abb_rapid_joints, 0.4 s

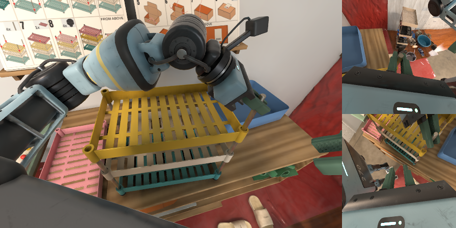R joints 100 48 -29 138 -65 96 20, 297 -147 459, 15 55 -82, 96 -27 0, 24. L joints 105 21 -68 109 -90 56 2, 430 -107 414, 7 -82 -57, -100 -9 0, 11. Torso joints 455. Base. Head 15 46. Camera 162 21 621, 67 18 -72, 26 -97 0
T_ROB_R: MoveAbsJ [99.6,48.0,-29.1,137.7,-64.8,96.4,20.0], vmax, fine, tool0;
T_ROB_R: g_MoveTo 23.7;
T_ROB_L: MoveAbsJ [105.1,21.3,-67.5,108.5,-90.2,55.8,1.9], vmax, fine, tool0;
T_ROB_L: g_MoveTo 10.8;
Set_torso [454.6];
Set_base [0.0,0.0,0.0];
Set_head [14.9,45.9];

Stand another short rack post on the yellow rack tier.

T_ROB_L: MoveAbsJ [103.6,21.6,-68.4,109.2,-91.6,54.9,1.8], vmax, fine, tool0;
T_ROB_L: g_MoveTo 0.1;
